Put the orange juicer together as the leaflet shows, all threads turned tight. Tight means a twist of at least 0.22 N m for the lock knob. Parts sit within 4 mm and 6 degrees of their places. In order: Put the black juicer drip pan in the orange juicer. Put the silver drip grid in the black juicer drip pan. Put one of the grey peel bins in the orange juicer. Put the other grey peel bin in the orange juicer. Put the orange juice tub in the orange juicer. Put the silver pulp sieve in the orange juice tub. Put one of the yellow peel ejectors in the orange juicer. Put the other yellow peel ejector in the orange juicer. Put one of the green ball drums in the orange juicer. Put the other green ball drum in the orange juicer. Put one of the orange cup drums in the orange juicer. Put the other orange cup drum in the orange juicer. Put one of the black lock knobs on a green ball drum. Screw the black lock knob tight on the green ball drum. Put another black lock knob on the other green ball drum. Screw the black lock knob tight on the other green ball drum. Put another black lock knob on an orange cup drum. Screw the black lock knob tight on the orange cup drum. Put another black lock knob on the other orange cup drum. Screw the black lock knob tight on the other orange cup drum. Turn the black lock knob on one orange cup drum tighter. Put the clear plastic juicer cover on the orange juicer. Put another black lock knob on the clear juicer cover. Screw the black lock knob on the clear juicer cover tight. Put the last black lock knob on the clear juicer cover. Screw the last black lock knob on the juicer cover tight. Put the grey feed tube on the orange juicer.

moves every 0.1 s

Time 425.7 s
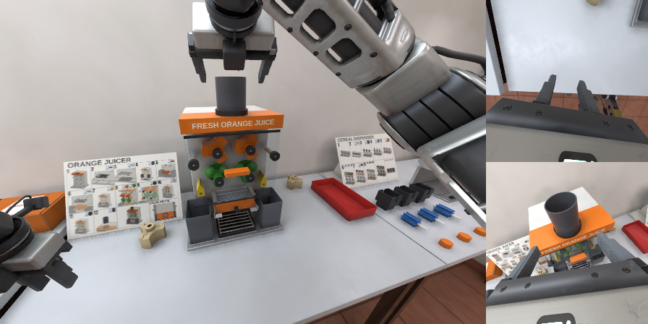C524 R495494347491552585600502509110e560505302 L409587296499599515599500510042e371532227

done
